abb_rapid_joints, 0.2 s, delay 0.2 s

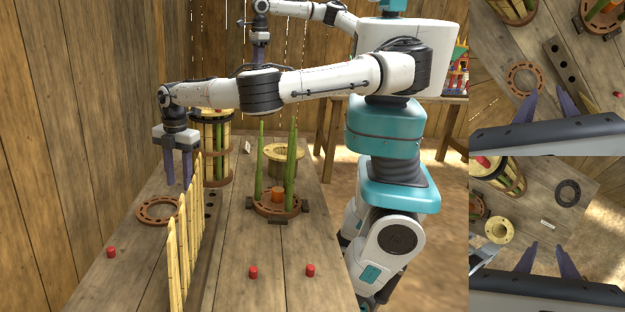R joints 119 56 -113 83 105 -94 -6, 498 -382 348, 0 0 -100, 51 -86 0, 48. L joints 83 31 -96 64 89 -78 -68, 577 241 136, -1 -1 -100, -98 19 1, 48. Torso joints 391. Base. Camera 191 1016 608, 25 -88 -41, -96 -28 2
T_ROB_R: MoveAbsJ [119.3,56.2,-112.7,83.3,105.4,-94.1,-5.9], vmax, fine, tool0;
T_ROB_R: g_MoveTo 47.7;
T_ROB_L: MoveAbsJ [82.5,31.4,-96.3,63.9,89.3,-78.2,-68.1], vmax, fine, tool0;
T_ROB_L: g_MoveTo 47.7;
Set_torso [390.8];
Set_base [0.0,0.0,0.0];

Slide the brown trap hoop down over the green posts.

T_ROB_R: MoveAbsJ [119.4,56.2,-112.6,83.3,105.5,-94.2,-5.9], vmax, fine, tool0;
T_ROB_L: MoveAbsJ [75.9,23.2,-97.3,50.4,88.0,-71.7,-73.7], vmax, fine, tool0;
Set_base [0.0,0.1,0.0];
